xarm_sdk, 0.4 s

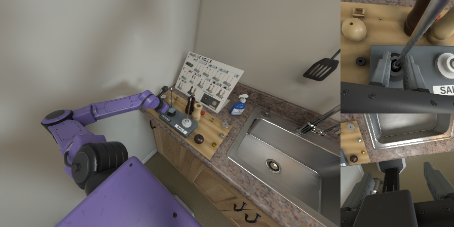R 553 -199 487, 0 0 -100, 0 -100 0, 94. L 485 369 91, 68 -14 -72, -21 -98 0, 26. Base. Head 41 49. Camera 109 52 603, 50 43 -75, 66 -75 0
right.set_servo_cartesian([552.5, -199.2, 486.6, 180.0, -0.1, 0.1])
right.set_gripper_position(850)
left.set_servo_cartesian([484.8, 369.1, 91.4, 179.9, -43.9, -11.9])
left.set_gripper_position(234)
base.move(0.0, 0.0, 0.0)
head.move(41.0, 48.7)

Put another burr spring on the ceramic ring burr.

right.set_servo_cartesian([552.5, -199.3, 486.6, 180.0, -0.1, 0.1])
left.set_servo_cartesian([458.4, 390.5, 117.2, 179.7, -43.1, -9.3])
left.set_gripper_position(324)
